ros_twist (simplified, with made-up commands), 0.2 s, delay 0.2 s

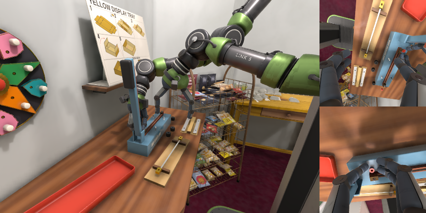R 568 115 69, 0 0 -100, -9 -100 0, 18, tips 0 -18 146, 12 17 147, -12 17 146. L 425 108 167, 0 0 -100, 99 13 0, 101, tips 0 59 146, 12 -58 147, -12 -58 147. Base. Camera 296 620 382, 31 -88 -35, -94 -34 2

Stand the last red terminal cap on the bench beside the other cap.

right_twist: {linear: {x: -0.003, y: 0.001, z: -0.014}, angular: {x: 0.00, y: 0.00, z: 0.00}}
right_gripper: {position: 0.018}
right_thumb: {thumb_x: 0.000, thumb_y: 0.000, thumb_z: 0.000}
right_index: {index_x: 0.000, index_y: 0.000, index_z: 0.000}
right_middle: {middle_x: 0.000, middle_y: 0.000, middle_z: 0.000}
left_twist: {linear: {x: 0.000, y: 0.000, z: 0.000}, angular: {x: 0.00, y: 0.00, z: 0.00}}
left_gripper: {position: 0.100}
left_thumb: {thumb_x: 0.000, thumb_y: 0.000, thumb_z: 0.000}
left_index: {index_x: 0.000, index_y: 0.000, index_z: 0.000}
left_middle: {middle_x: 0.000, middle_y: 0.000, middle_z: 0.000}
cmd_vel: {linear: {x: 0.000, y: 0.000}, angular: {z: 0.00}}
